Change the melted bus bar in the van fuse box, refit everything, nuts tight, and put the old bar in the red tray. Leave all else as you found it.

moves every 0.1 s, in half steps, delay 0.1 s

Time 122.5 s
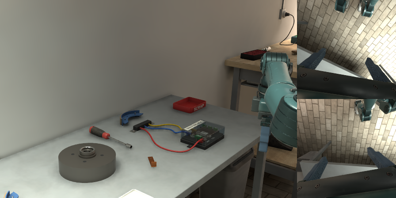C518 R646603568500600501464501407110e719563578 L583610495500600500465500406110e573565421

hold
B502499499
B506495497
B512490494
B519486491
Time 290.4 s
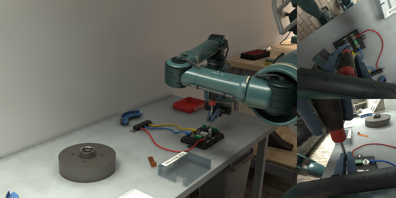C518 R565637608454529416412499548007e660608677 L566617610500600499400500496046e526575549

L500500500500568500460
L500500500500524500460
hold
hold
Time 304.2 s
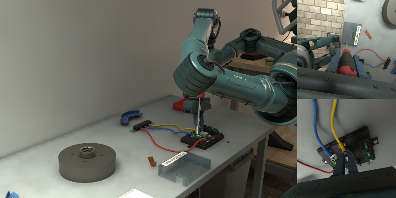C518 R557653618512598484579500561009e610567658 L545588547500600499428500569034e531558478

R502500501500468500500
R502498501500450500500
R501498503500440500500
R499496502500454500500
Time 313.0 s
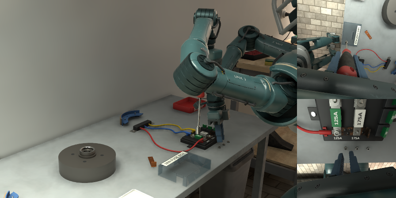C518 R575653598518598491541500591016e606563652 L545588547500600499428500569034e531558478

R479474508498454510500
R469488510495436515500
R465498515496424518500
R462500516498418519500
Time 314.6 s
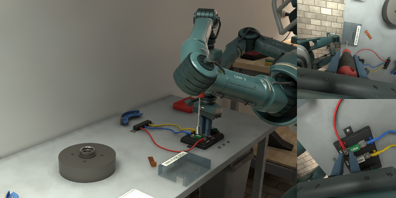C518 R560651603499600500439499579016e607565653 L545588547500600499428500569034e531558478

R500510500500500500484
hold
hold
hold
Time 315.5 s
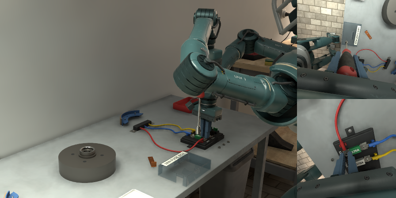C518 R560653604499600501430499571009e606567653 L545588547500600499428500569034e531558478

R500496500498454499500
R500496500500476500500
hold
R500498500500498500500
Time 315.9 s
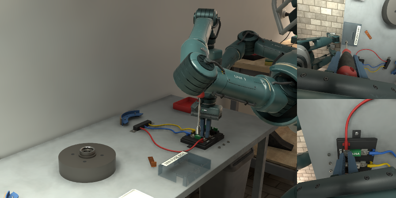C518 R560653604500600500410500544009e607568654 L545588547500600499428500569034e531558478

hold
hold
R500496500
R502490496
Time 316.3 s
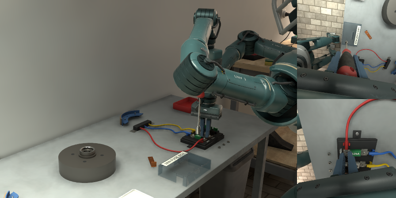C518 R560652604500600500410500543009e607568654 L545588547500600499428500569034e531558478

R514484482
R526484466
R536496453
R538512449
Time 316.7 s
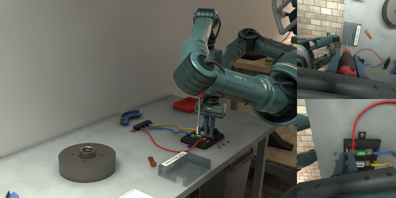C518 R564649599500600500410500543009e606566653 L545588547500600499428500569034e531558478

R528532462
R514546482e482518481
R505546493
R501536498
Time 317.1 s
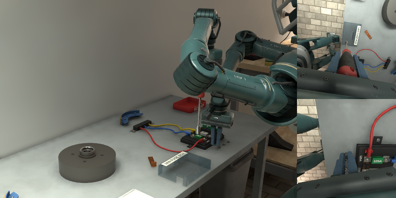C518 R569657592500600500410500543009e603568649 L545588547500600499428500569034e531558478

R500522500
R500512500500500500510
R500504500500500500507
hold
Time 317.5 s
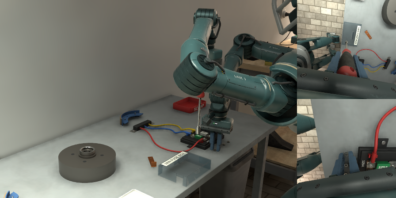C518 R569662592500600500410500543018e602571648 L545588547500600499428500569034e531558478

hold
hold
hold
R500492500
R500482500
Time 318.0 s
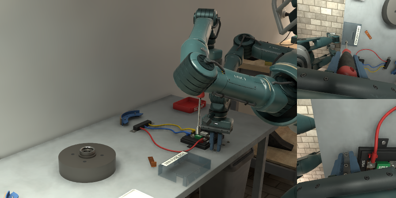C518 R569661592500600500410500543016e602571648 L545588547500600499428500569034e531558478

R500468500
R499458502
R490456507500504500500
R478460514500512500500
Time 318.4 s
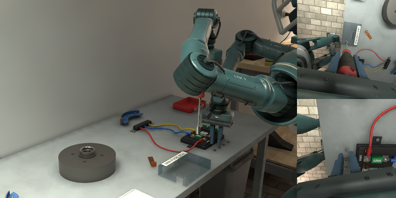C518 R568654592500600500410500543016e603567649 L545588547500600499428500569034e531558478

R459472523500522500500
R448486529500530500500
R454496526500526500500
R468500519500518500500
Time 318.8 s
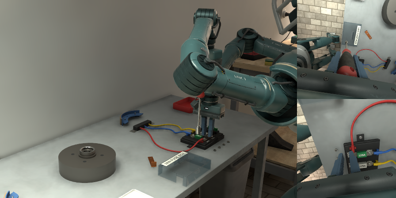C518 R559648597500600500419500559016e604565650 L545588547500600499428500569034e531558478

R483500510502510501500
hold
R499500502500500500500
R500500500
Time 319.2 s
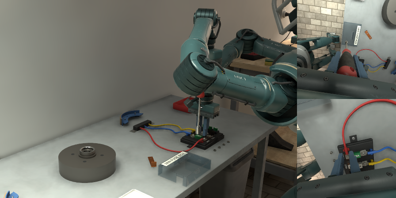C518 R556648599500600501423499563016e604566650 L545588547500600499428500569034e531558478

R500502500
R500508500
R500514500
R500522500
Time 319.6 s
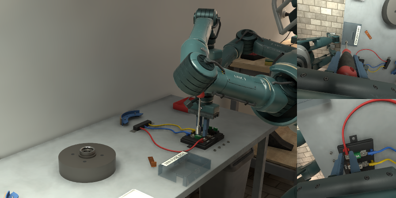C518 R556650599500600500423500563016e604567650 L545588547500600499428500569034e531558478

R500526500
R500520500
R500512500
hold
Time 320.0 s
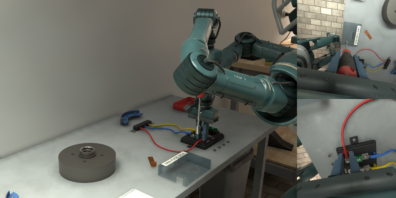C518 R556654599500600500423500563016e603569649 L545588547500600499428500569034e531558478

hold
R501500498500500500484
hold
hold
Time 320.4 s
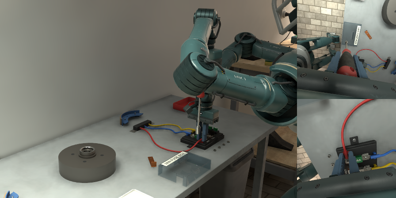C518 R556654599500600500423500563009e603570649 L545588547500600499428500569034e531558478

hold
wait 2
R500498500
R500492500
R496486498
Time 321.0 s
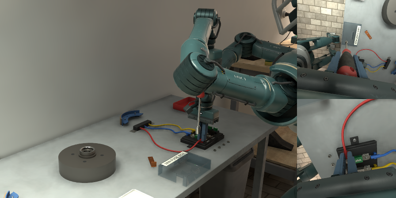C518 R556654599500600500423500563007e602570649 L545588547500600499428500569034e531558478

R492484492
R485484480
R476488470
R470496463
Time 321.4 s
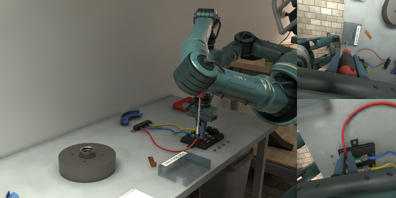C518 R554651596500600500423500563007e602569648 L545588547500600499428500569034e531558478

R469508462
R477522472
R488532484
R494536493
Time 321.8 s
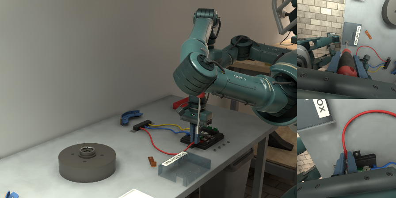C518 R548654589500600500423500563007e596572640 L545588547500600499428500569034e531558478

R498534499e493514490
R500524500
R500512500500500500513
R500504500
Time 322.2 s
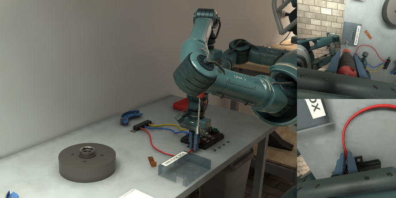C518 R548660589500600500423500563007e595575638 L545588547500600499428500569034e531558478

hold
hold
hold
hold
R500488500
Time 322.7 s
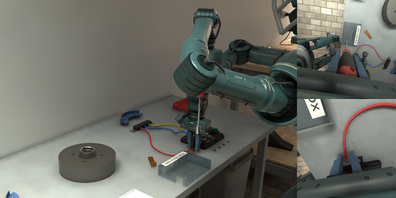C518 R548660589500600500423500563020e595575638 L545588547500600499428500569034e531558478

R500476500
R499460502500496500500
R499450506500488500496
R498458519500468500500
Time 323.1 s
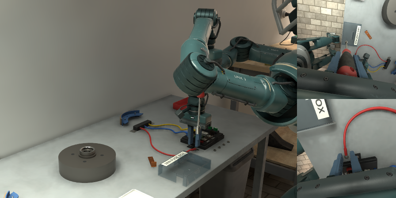C518 R547653589500600500421500562020e596573639 L545588547500600499428500569034e531558478

R499472532500444500500
R495486546500420500500
R495496555500406500500
R496502559500398500500
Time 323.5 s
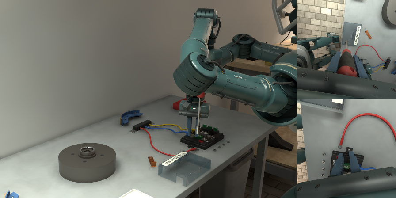C518 R547648597500600500402500518016e599570644 L545588547500600499428500569034e531558478

R495502557500398500500
R495500555500400500500
R494500552500406500500
R496502540500430500500e514502517
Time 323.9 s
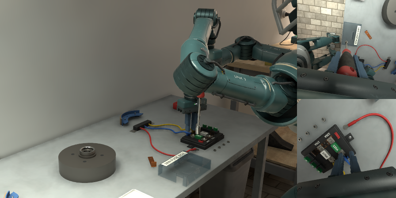C518 R546648610500600500416500445016e604574652 L545588547500600499428500569034e531558478

R497500527500452500500
R499498513500476500500
hold
hold
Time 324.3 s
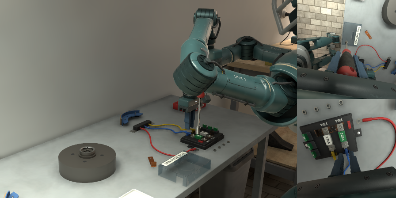C518 R545648615500600500437500422016e606574654 L545588547500600499428500569034e531558478

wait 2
R500508500502500501500
R500516500
R501524498
R500526500
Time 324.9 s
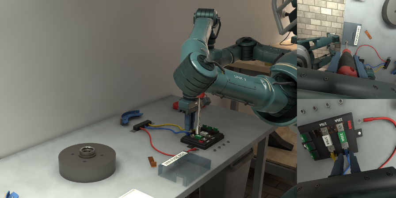C518 R545651615500600500437500423016e605575654 L545588547500600499428500569034e531558478

R500522500
R500512500
R500504500
hold
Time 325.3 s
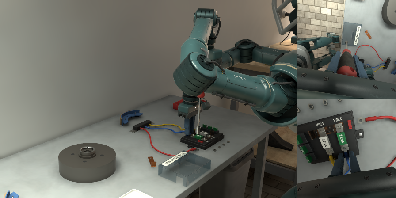C518 R545654615500600501437500423016e605578654 L545588547500600499428500569034e531558478

R500502500500500500484
hold
hold
hold
hold
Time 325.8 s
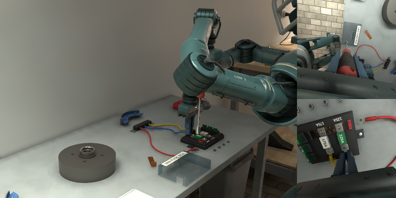C518 R545654615500600501437500423007e605578654 L545588547500600499428500569034e531558478

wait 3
R500498500
R500494500
R498486504
R493482506
R480484515
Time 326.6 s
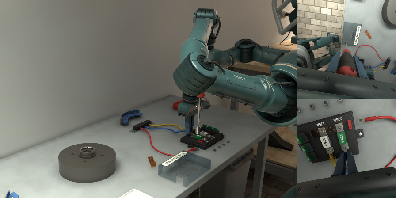C518 R545653615500600500437500423007e605577654 L545588547500600499428500569034e531558478

R471490522
R465498530
R462506531
R470520524
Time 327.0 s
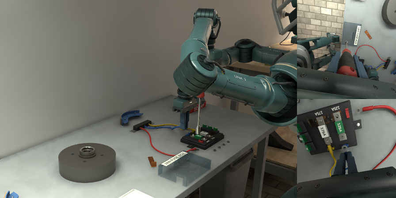C518 R540651619500600500437500423007e604577653 L545588547500600499428500569034e531558478

R481532513502500501500
R490538507
R497536503
R502526501
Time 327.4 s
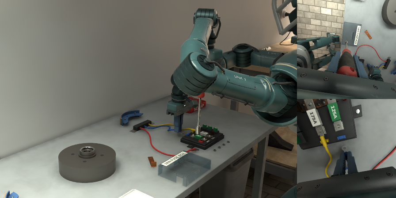C518 R535657623500600501437501423007e602582650 L545588547500600499428500569034e531558478

R500512500500500500513
hold
hold
hold
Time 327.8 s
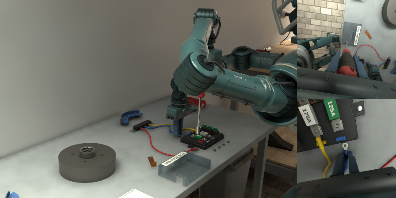C518 R535660623500600501437501423016e601584649 L545588547500600499428500569034e531558478

hold
hold
hold
R500492500
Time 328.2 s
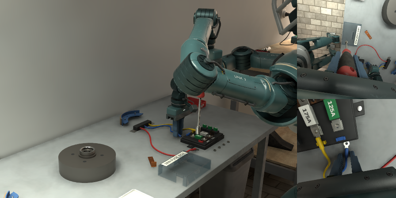C518 R535660623500600501437501423020e601584649 L545588547500600499428500569034e531558478

R500482500
R502468501
R504456500500500500496
R519456502
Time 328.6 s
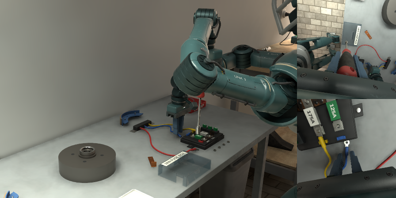C518 R535656623500600501437500423020e602582650 L545588547500600499428500569034e531558478

R537466501
R557478499
R569490498e540470539
R560496498e536480533
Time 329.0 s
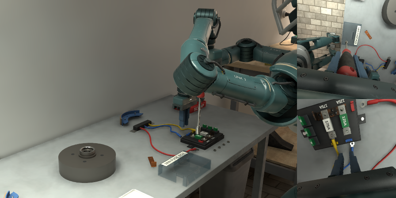C518 R543649623500600501437500423016e607576656 L545588547500600499428500569034e531558478

R539500500e523492521
R520502500
hold
hold
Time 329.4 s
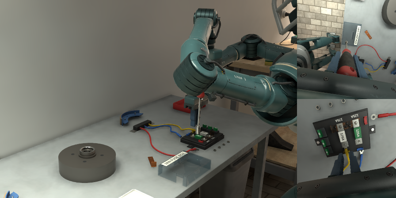C518 R552648623500600501437500423016e613573661 L545588547500600499428500569034e531558478

hold
R500506500
R500514500
R500524500
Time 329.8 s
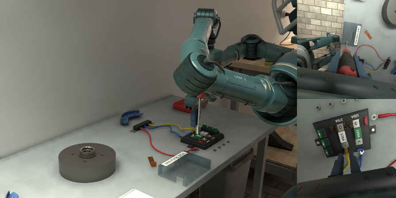C518 R552649623500600501437501423016e612573661 L545588547500600499428500569034e531558478

R500528500
R500522500
R500512500
R500504500
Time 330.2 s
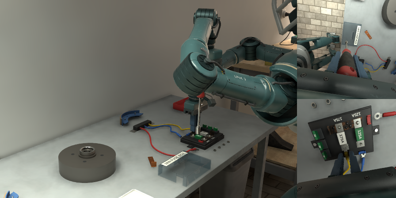C518 R552654623500600501437501423016e612576661 L545588547500600499428500569034e531558478

hold
R500502500500500500484
hold
hold
hold
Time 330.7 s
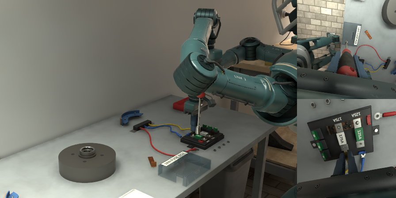C518 R552654623500600501437500423008e612576661 L545588547500600499428500569034e531558478

hold
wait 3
R502498501
R499494502
R497486503
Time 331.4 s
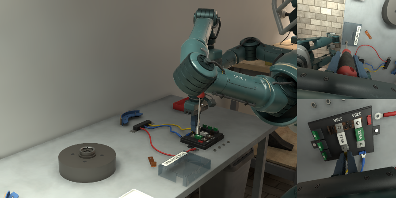C518 R552654623500600501437501423007e612576661 L545588547500600499428500569034e531558478

R493482506
R482484516
R470488524
R463496530
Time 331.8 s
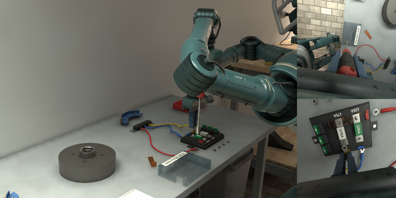C518 R549651625500600501437501423007e612575661 L545588547500600499428500569034e531558478

R460506531
R470520524
R483534514
R493538506
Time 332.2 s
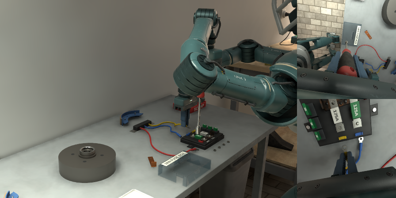C518 R542653631500600501437501423007e609578658 L545588547500600499428500569034e531558478

R497534501
R500524500
R500514500500500500513
R500504500
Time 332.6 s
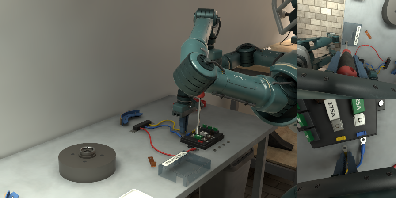C518 R542660631500600501437501423007e608582657 L545588547500600499428500569034e531558478

hold
hold
hold
hold
R500490500
